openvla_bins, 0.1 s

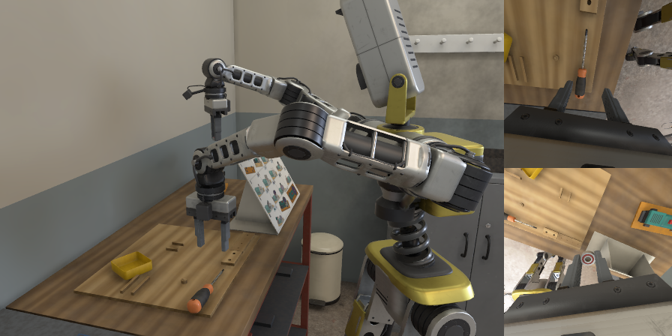R -113 -102 1271, 1 96 27, -34 -26 91, 25. L -95 183 969, 1 96 27, 92 9 -37, 55. Base. Camera 584, -1 -96 -27

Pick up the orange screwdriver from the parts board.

128 128 128 128 128 128 0 125 135 129 128 123 127 128 128 128 128
